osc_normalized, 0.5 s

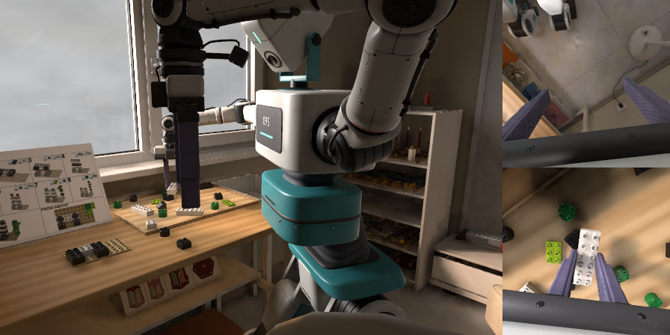R 347 -644 70, 0 -1 -100, -98 21 0, 31. L 355 260 316, 0 0 -100, 0 100 0, 128. Base. Camera 393 811 467, -24 -95 -22, -97 25 0

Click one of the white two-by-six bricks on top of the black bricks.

[0.327, 0.668, 0.061, -0.003, 0.008, -0.332, 1.00, 0.000, 0.000, 0.000, 0.000, 0.000, 0.000, -1.00, 0.000, 0.000, 0.000]
